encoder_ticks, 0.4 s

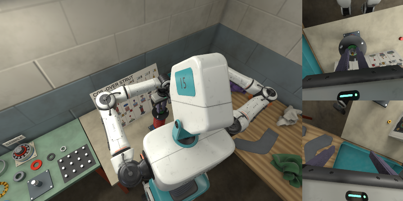R joints 98 82 -84 117 -83 102 -80, 361 -394 1027, 0 0 -100, 91 42 0, 128. L joints 105 3 -90 94 -75 90 -82, 362 -62 1041, 0 0 -100, -12 99 0, 25. Torso joints 388. Base. Camera -102 238 1856, 54 -27 -80, -42 -91 2
3163,2987,1089,3378,1103,3205,1142,128,3244,2082,1029,3120,1197,3074,1118,25,388,0,0,2048

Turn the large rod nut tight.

3162,2987,1088,3378,1103,3204,1142,128,3205,2081,1067,3121,1160,3112,514,14,389,0,0,2048
